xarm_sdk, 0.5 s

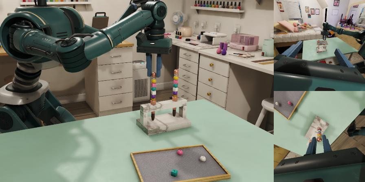R 520 -253 209, 0 0 -100, -97 24 -1, 21. L 449 288 421, 27 -96 -10, -94 -24 -22, 110. Base. Camera 569 -1219 470, -11 94 -32, 99 11 0
right.set_servo_cartesian([519.7, -252.6, 209.2, -179.7, -0.1, -103.6])
right.set_gripper_position(162)
left.set_servo_cartesian([449.5, 288.2, 421.5, -114.7, -76.2, -140.1])
left.set_gripper_position(850)
base.move(0.0, 0.0, 0.0)

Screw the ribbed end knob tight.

right.set_servo_cartesian([519.7, -253.7, 208.9, -179.8, -0.1, -49.8])
left.set_servo_cartesian([449.5, 288.2, 421.3, -114.8, -76.2, -140.1])
